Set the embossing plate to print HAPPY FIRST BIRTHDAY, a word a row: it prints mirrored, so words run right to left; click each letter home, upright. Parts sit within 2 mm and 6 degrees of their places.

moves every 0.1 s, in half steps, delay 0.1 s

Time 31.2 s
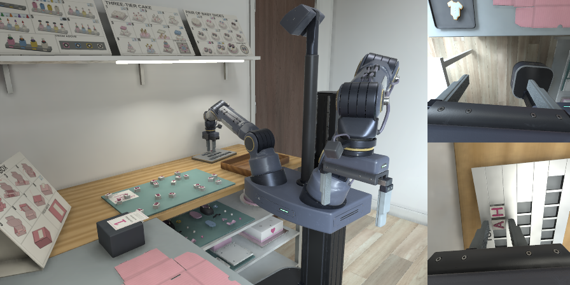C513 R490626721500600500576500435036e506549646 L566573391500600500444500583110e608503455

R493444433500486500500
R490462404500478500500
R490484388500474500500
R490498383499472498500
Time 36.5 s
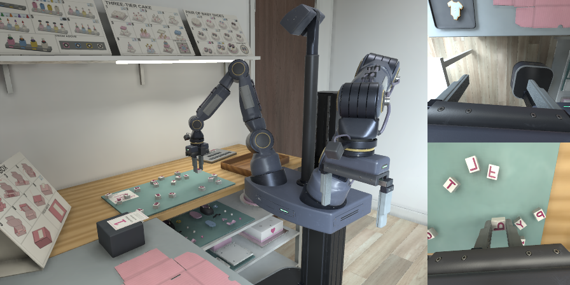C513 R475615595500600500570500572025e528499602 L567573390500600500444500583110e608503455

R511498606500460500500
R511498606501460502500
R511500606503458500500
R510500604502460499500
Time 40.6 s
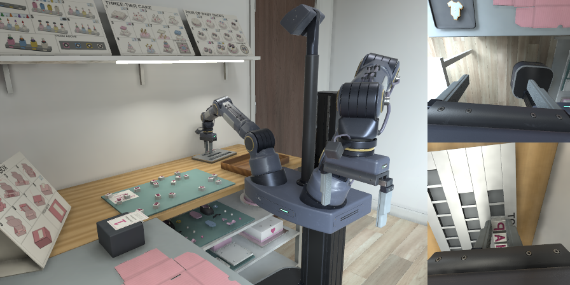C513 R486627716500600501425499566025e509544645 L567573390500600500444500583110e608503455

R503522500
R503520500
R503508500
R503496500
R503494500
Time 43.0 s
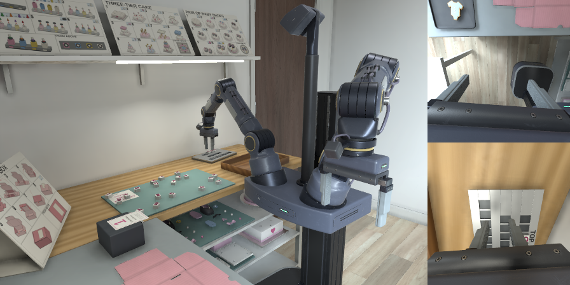C513 R488615686500600501418499557036e515514623 L567573391500600500444500583110e608503456

R511500383497488500500
R511500386498488501500
R513500385500488500500
R511498386499488498500
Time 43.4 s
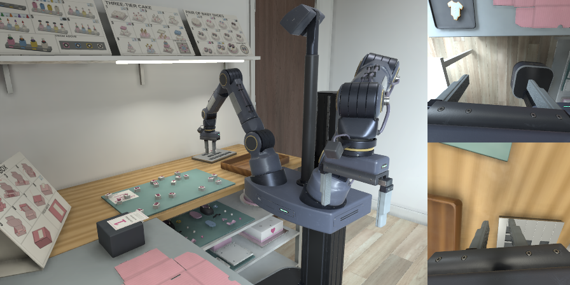C513 R490615662499600501413499550036e523504610 L567573390500600500444500583110e608503456

R511498386499488498500
R509500387499488498500
R510502384498488501500
R509502387498488501500
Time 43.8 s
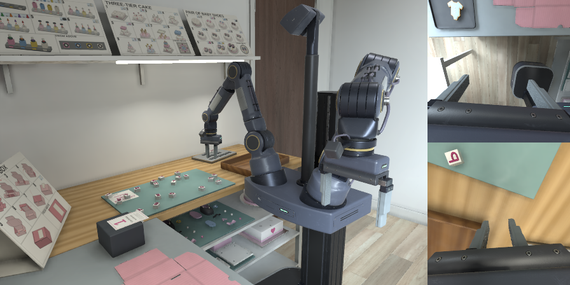C513 R492615638500600501409500542036e532498602 L567573390500600500444500583110e608503456

R512512390499488498500
R511526392499488498500
R508532407498490501500
R506530432498492501500
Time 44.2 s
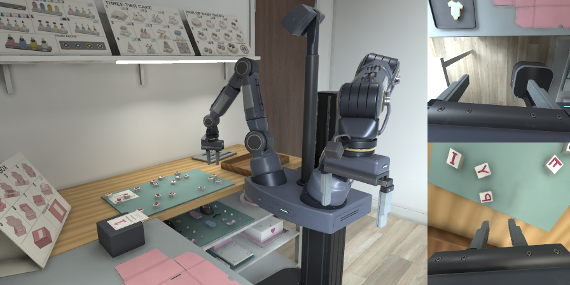C513 R494618617500600501406500535036e537497600 L567573390500600500444500583110e608503456

R505522459499494498500
R501510483
R502502496
R503500500498500501500
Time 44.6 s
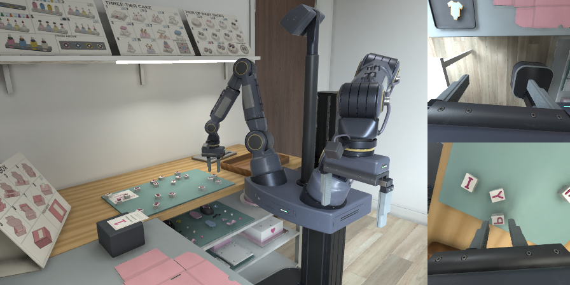C513 R494623607500600501405500531036e535497601 L567573390500600500444500583110e608503455

hold
hold
hold
hold
hold
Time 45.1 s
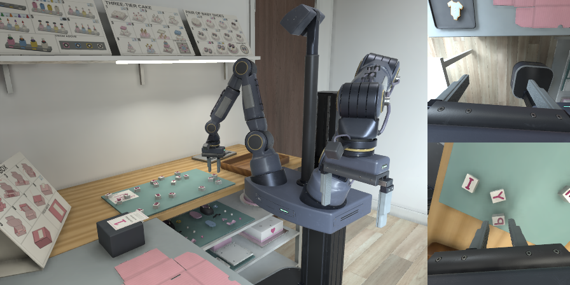C513 R495623607500600500405500531036e535497601 L567573390500600500444500583110e608503455

R501500504
hold
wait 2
R500510500500498500500
R502522499500496500500
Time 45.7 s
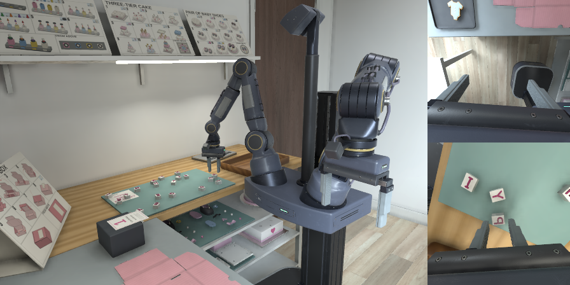C513 R494623608500600500405500531036e534498601 L567573390500600500444500583110e608503455

R503526500500496500500
R503524500
R501514502
hold
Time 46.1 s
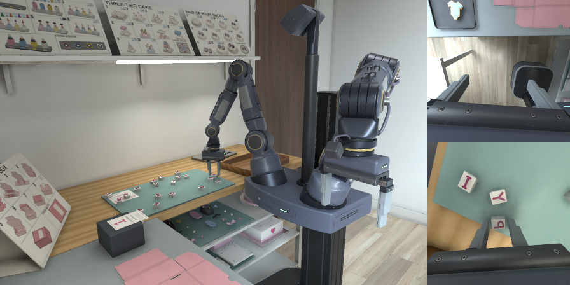C513 R495628608500600500404500529036e529499603 L567573390500600500444500583110e608503455

hold
R500500500500500500464
hold
hold
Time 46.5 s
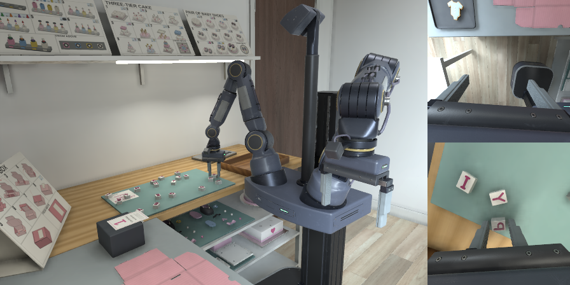C513 R495629608500600500404500528036e529499604 L567573390500600500444500583110e608503455

hold
hold
hold
R501496502
R501478502
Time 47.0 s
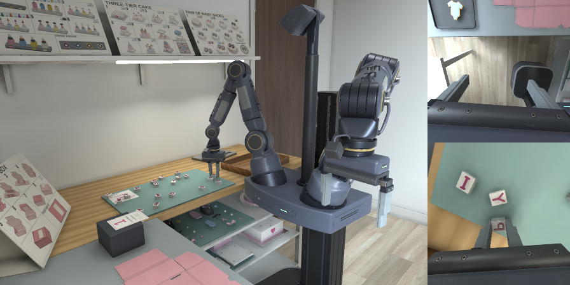C513 R494629607500600500404500528025e528500604 L567573390500600500444500583110e608503455

R502456506
R499438527500502500500
R495436556500506500500
R490458584500510500500
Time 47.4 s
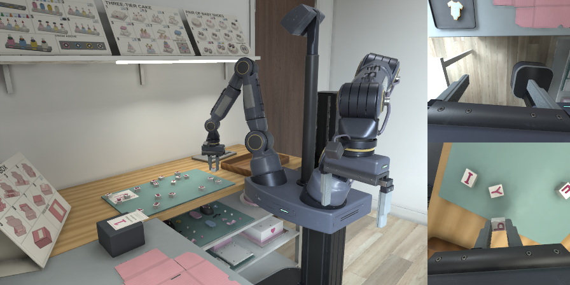C513 R494619611500600500404500530025e536497600 L567573390500600500444500583110e608503455

R487484603500512500500
R488498613500512500500
R488500613500512500500
R488500613500514500500
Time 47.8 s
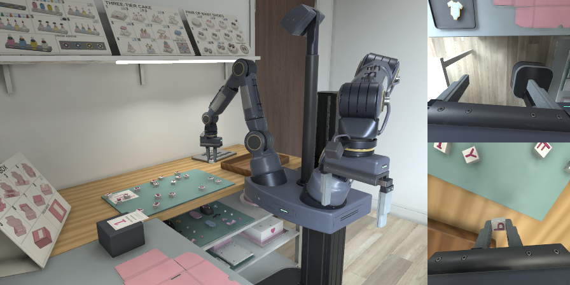C513 R491615635500600499408500538025e531498602 L567573390500600500444500583110e608503455

R486500611503514500500
R488500613503512500500
R488500610500512500500
R488500613500512500500e459538550
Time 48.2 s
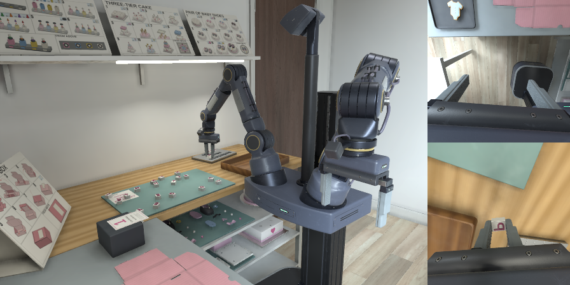C513 R488615655500600500411500546025e523502608 L567573390500600500444500583110e608503455

R488500613501512502500
R489500611501514502500
R488500610501514502500
R486500611500512500500
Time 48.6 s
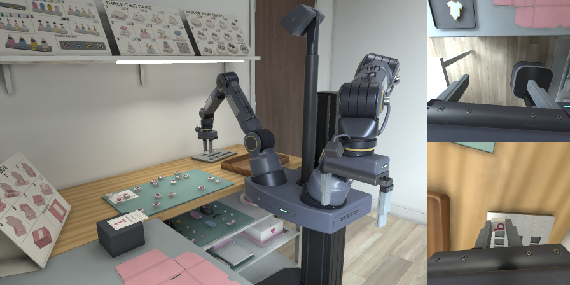C513 R485616681500600500417500555025e513514622 L567573390500600500444500583110e608503455

R487504608500512500500
R487514608503512500500
R488524604503512500500
R490528582501512502500
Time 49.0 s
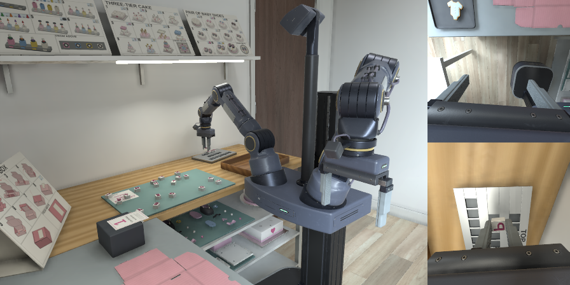C513 R483618701500600500421501561025e509526633 L566573391500600500444500583110e608503455

R494524555501508502500
R498512528501504502500
R501502510
hold
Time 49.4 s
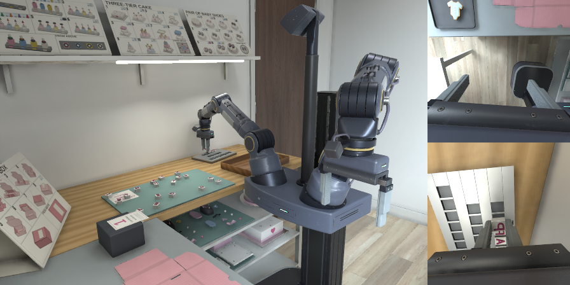C513 R481622711500600500424500565025e508539642 L566573391500600500444500583110e608503455

hold
hold
hold
R502496499
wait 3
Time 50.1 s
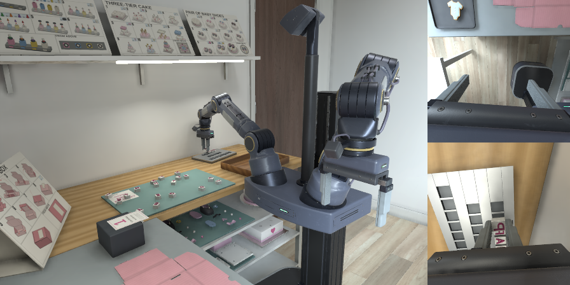C513 R481622711500600500424500565025e508539642 L566573391500600500444500583110e608503455

R502508499
R502518499
R502520499
R503516500
R503514500
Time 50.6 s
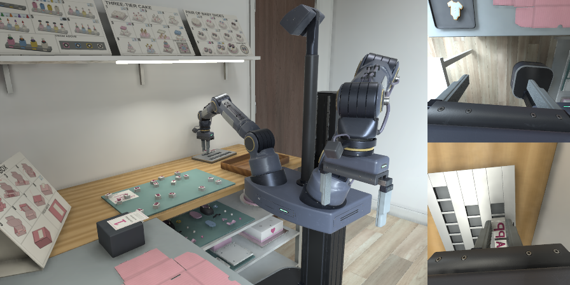C513 R481625711500600500424500565025e507540642 L566573391500600500444500583110e608503455

R503514500
hold
hold
R502508499500502500500
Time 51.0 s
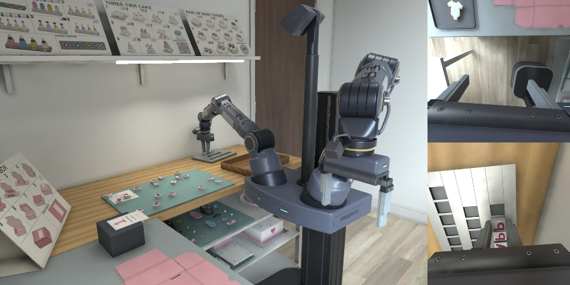C513 R481626711500600500424500565025e507541642 L567573390500600500444500583110e608503455

hold
R501500502
hold
hold
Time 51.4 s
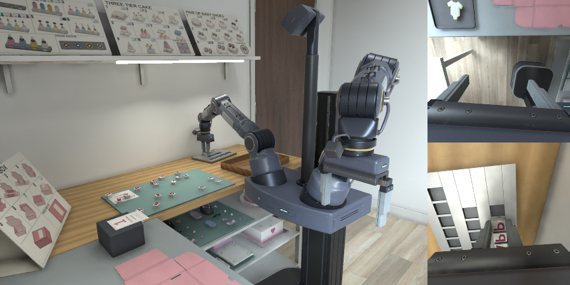C513 R481627711500600500425500566025e507541643 L567573391500600500444500583110e608503455

R503508500
R503516500
R503520500
R502522499
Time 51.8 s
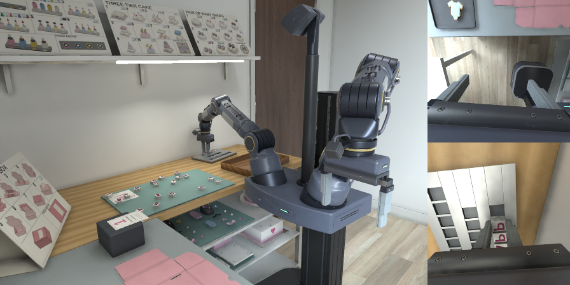C513 R481628711500600500425499566025e507541643 L567573390500600500444500583110e608503455

R503522500
R503520500
R503508500
R503496500
R503494500
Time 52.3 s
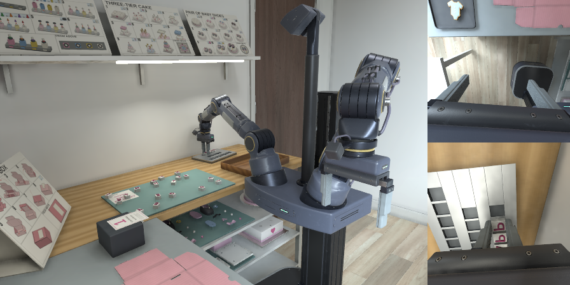C513 R481628711500600500425500566025e507541643 L567573390500600500444500583110e608503455

hold
hold
R503494500500500500511
hold
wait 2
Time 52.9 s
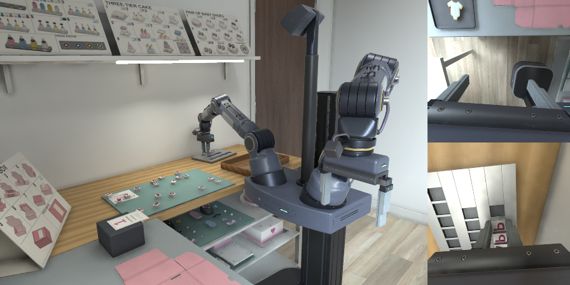C513 R481628711500600500425500566028e507541642 L566572391500600500444500583110e608503456

hold
hold
R502496499
R502478499
R500456494500498500500
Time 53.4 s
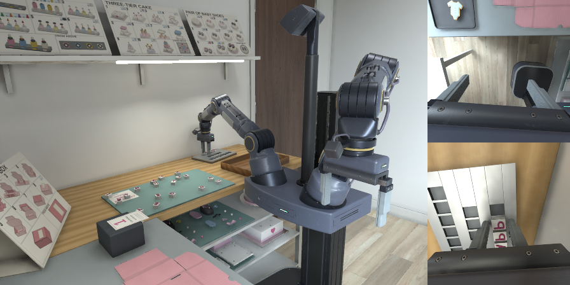C513 R482627711500600500425500566036e507540642 L566573391500600500444500583110e608503455

R504442468500496500500
R505444435500492500500
R508464410500488500500
R509486396500486500500
